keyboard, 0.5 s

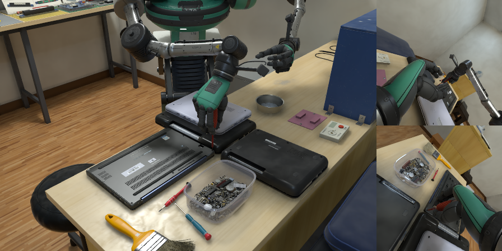R 58 487 802, 0 100 8, -66 6 -75, 10, tips 16 33 124, 24 58 125, 7 58 124, -10 43 56, -22 42 51. L 239 377 1041, -89 2 -46, -46 3 89, 42, tips 15 -18 124, 23 -75 126, 6 -75 125, -10 -40 66, -21 -39 60. Base. Camera 584, -1 51 86, 100 2 0

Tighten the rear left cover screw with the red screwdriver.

R> r7 w1 q21 x9
